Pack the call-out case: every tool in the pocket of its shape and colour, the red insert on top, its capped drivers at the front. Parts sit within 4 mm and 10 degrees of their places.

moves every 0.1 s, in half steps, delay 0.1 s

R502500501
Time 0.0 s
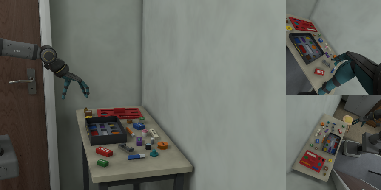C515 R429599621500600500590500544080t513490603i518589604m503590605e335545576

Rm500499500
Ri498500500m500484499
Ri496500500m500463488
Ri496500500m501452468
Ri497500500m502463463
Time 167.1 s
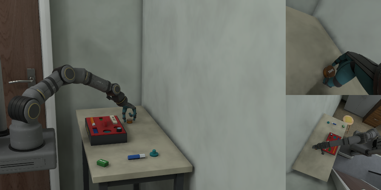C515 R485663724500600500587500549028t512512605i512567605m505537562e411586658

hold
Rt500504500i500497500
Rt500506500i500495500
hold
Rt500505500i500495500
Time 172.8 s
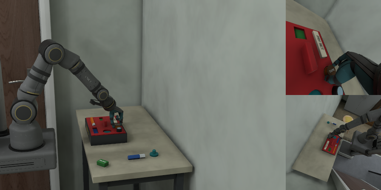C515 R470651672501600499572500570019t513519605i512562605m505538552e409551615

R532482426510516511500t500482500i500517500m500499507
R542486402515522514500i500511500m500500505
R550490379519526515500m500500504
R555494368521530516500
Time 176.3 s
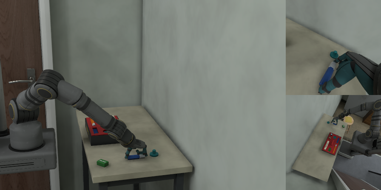C515 R496663611489591539596500527052t513495604i512583606m505537562e418573566

Rt500505501i501494501m500500499
Rt500509502i501489503m500500497
R499496502t500510502
R494480507500494500500t500512501i500488502m500500497
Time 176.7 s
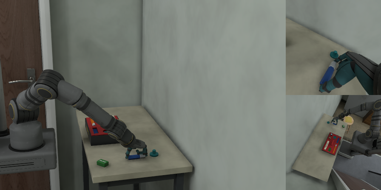C515 R496663611489591539596500527050t513497605i513582606m505537561e418573566

R486462513500488500500m500500497
R472450528498474501500
R459448545498460501500i500490501m500500497
R447452561499448502500
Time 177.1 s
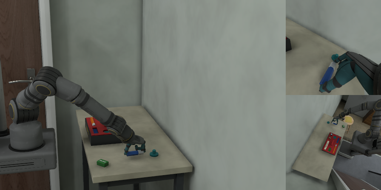C515 R494658613486591538594500533049t512497604i513581606m505537558e416569567

R439458569499442504500
R434466572499440504500t501512501i501489501m500500498
R431472573497438503500
R431478573499436504500
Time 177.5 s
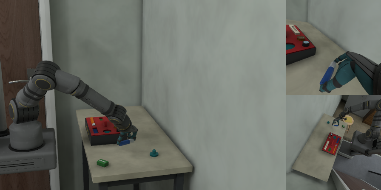C515 R483650624474592530578502562049t512497604i513581606m505537555e415565570

R431480575497436503500m500501498
R433484575497436503500
R431486575498438501500
R431490575498438501500
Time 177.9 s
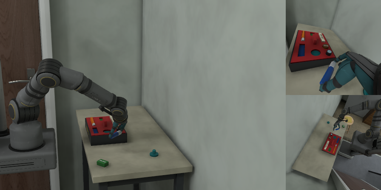C515 R470647637463592516549504587049t513497604i513581606m505537553e417564575

R429492574498438501500
R428494576498436501500
R431498575498438501500
R437502568498444501500
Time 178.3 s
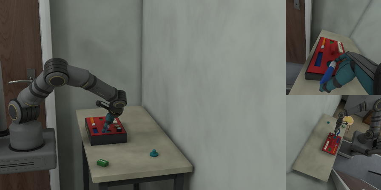C515 R459645648460592501517506598049t513497604i513581606m505538553e422565581

R445506558498452501500
R458512543498464499500
R470514529498474499500
R484510514
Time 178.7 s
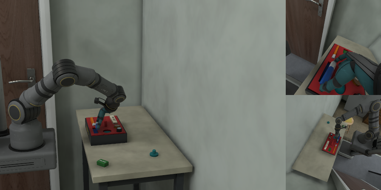C515 R448646660462591485481508598049t513497604i513581606m505538553e428567589

hold
R500500500
hold
hold
R500506500498500499500
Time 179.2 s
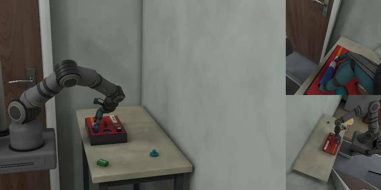C515 R446648662463591483476508597049t513497604i513581606m505538553e429568591

R500512500494500498500
R500514500
R500510500
R500506500
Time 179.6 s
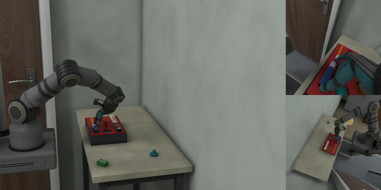C515 R446650662464591480476511596049t513497604i513581606m505538553e430569592

R499506502
R499506502502500501500
R500506500506500502500
R501502496512500503500
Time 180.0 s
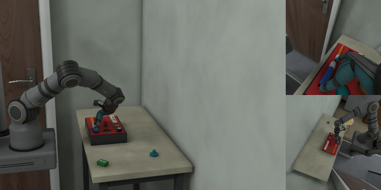C515 R446651663464591481476511596049t513497604i513581606m505538553e430569592

R502500494514500504500
hold
hold
hold
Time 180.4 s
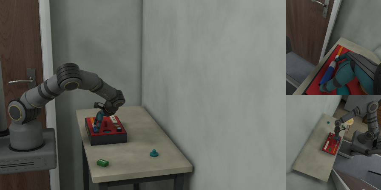C515 R446651662462592487476504597049t513497604i513581606m505538553e431571589

R500502500t501509501i499492501
Rt501503501i500497501
Rt500499500i500501500
R501498498t500499500i501501500
R501494498t499498500i500501500
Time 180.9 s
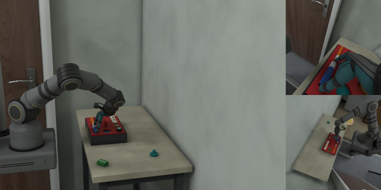C515 R446651662462592487476504597051t513496604i513582606m505538553e431571589

R501492498t499498500i500502500
R500488500t500497500i500503500
R500484500m500499504
R500482500m500498506
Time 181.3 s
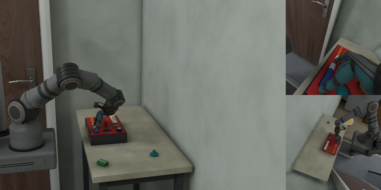C515 R446650662462592487476504597055t512493604i513585605m505538553e431571589

R501484498m500499507
Rm500500505
Ri499502499m500501504
R502498501
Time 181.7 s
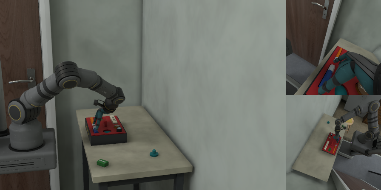C515 R446648662462592487475504597056t513492604i513584605m505536560e430569589

hold
Ri500503499m500500501
R503498497t500504501i500500499
R515492490502504499500t500510501i500494500
R535486478503510495500t500513500i500491499
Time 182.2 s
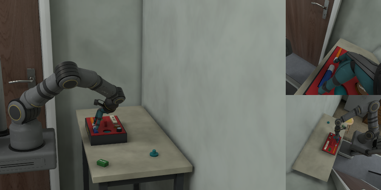C515 R446648662462592487476504597055t513493604i513583606m505537562e430569589

R560484462503518490500i500494499
R581486451504526486500t500508499i500497498
R597490439502532484500t500510500i500495499
R607492433503536482500t500512500i500489500
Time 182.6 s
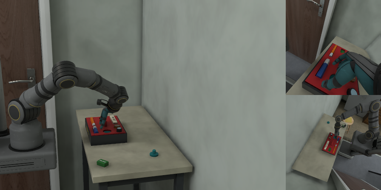C515 R455645657465593492485503599037t513506604i513573606m505537562e428568585

R611496430501536480500t500511500i500488500
R613498430501536480500t500499500i500497500
R613502432499536479500t500504499i500495499m500500499
R611504432499536479500t500499500i500497500m499500500
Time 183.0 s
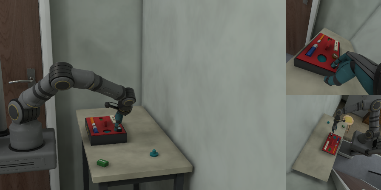C515 R474644645476597500507502600021t513516605i513563606m505537562e426569581

R610506434497536479500t500504500i500495500m499500500
R610508434497538481500t500499500i500500501m500500501
R610514434495538480500t500505499i500496499m501500500
R610518436495536480500t500502500i500498500
